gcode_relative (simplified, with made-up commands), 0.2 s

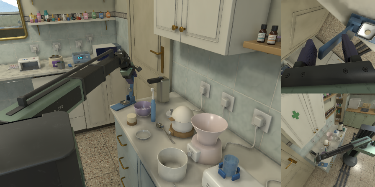R 652 -561 167, 15 -42 -89, -63 66 -42, 56. Base. Camera -561 -117 652, 84 -35 -42, -39 -92 -3

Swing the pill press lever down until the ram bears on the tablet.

G91 G1 X0.2 Y-0.4 Z-9.7 A8.8 B0.2 C-9.3 S55.6
